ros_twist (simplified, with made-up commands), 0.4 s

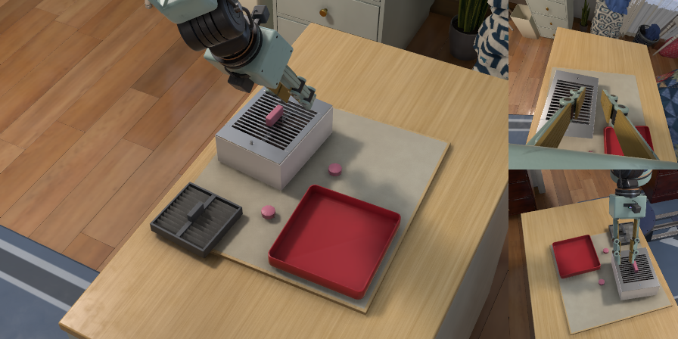R 887 -348 982, 54 -15 -83, -8 -99 12, 42. Camera -131 -905 2001, 58 38 -73, 50 -86 -5

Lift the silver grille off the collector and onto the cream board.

twist: {linear: {x: -0.001, y: 0.101, z: -0.028}, angular: {x: 0.23, y: -0.01, z: 0.01}}
gripper: {position: 0.039}
